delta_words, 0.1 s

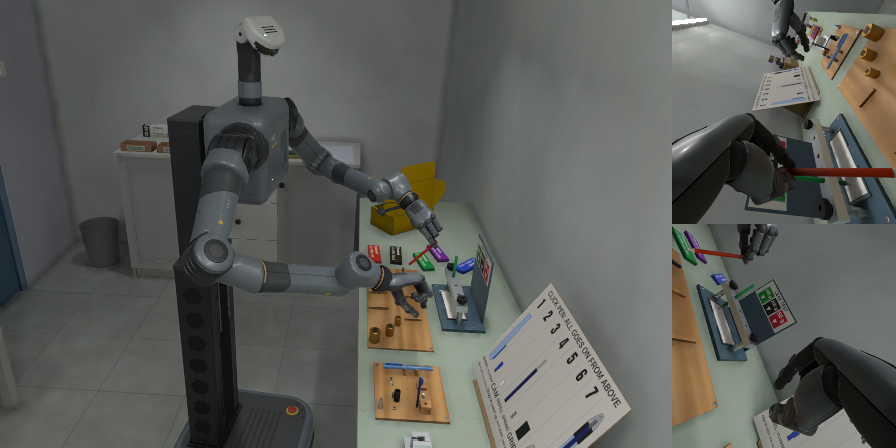R 242 746 1159, 52 85 -12, 75 -39 53, 8, tips 16 29 124, 25 63 125, 6 44 75, -13 40 67. L 331 719 1490, 60 79 -13, -14 26 95, 0, tips 16 -37 123, 24 -55 125, 6 -44 65, -13 -42 58. Base. Camera 897, 2 41 91, 100 -4 0

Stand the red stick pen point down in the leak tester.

R right 0 tipaway 0 open 1t500500500i500500500m500500500r500500499 L right 12 up 11 near 30 tipnear 3 cw 2 tipright 8t502492498i499508497m500500500r500500500 B500500500
